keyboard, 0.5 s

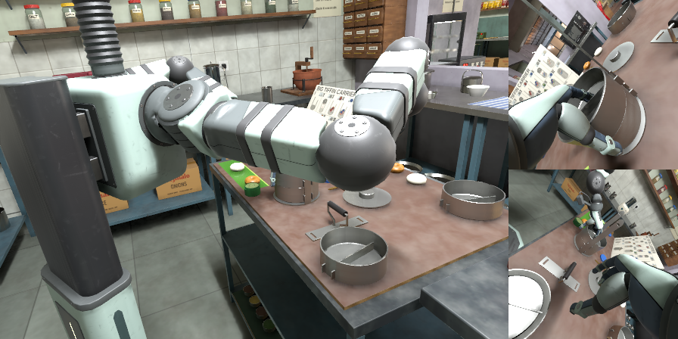R 212 290 653, 0 100 1, -27 -1 96, 44, tips 12 0 104, 12 78 105, 6 37 62, -8 34 55. L 66 407 922, 15 99 6, -91 16 -38, 81, tips 14 12 102, 20 -86 105, 5 -90 105, -8 -35 54. Base. Camera 1268, -3 37 93, 100 9 0

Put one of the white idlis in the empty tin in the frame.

R> a54 f17 w58 q1 l2 z3 thumb 0 -1 0 index 0 1 0 L> a6 r43 w3 e1 thumb 0 -1 1 middle 0 1 0 ring 0 0 1
